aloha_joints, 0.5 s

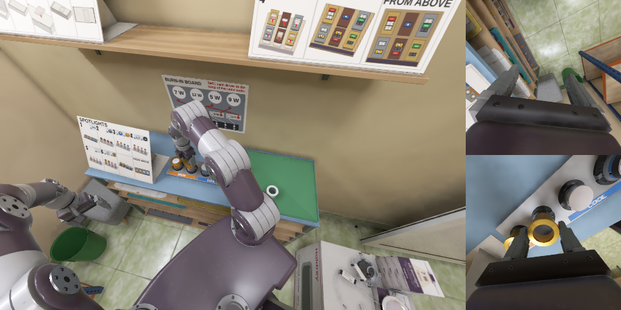R joints 4 47 19 75 0 39 -100, 530 -217 95, -1 0 -100, -99 -12 1, 59. L joints 5 45 17 76 0 42 -5, 536 229 129, 0 0 -100, 0 100 0, 94. Torso joints 749. Base. Head -42 53. Camera -1 -50 817, 45 -41 -80, -67 -74 0
[0.084, 0.780, 0.292, 1.331, -0.001, 0.739, -0.083, 1.00, 0.061, 0.826, 0.338, 1.311, 0.001, 0.676, -1.750, 0.63, 0.749, 0.000, 0.000, 0.000, -0.738, 0.921]

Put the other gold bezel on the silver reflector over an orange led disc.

[0.084, 0.780, 0.292, 1.331, -0.001, 0.739, -0.083, 1.00, 0.062, 0.853, 0.346, 1.298, 0.001, 0.652, -1.751, 0.54, 0.749, 0.000, 0.000, 0.000, -0.735, 0.920]
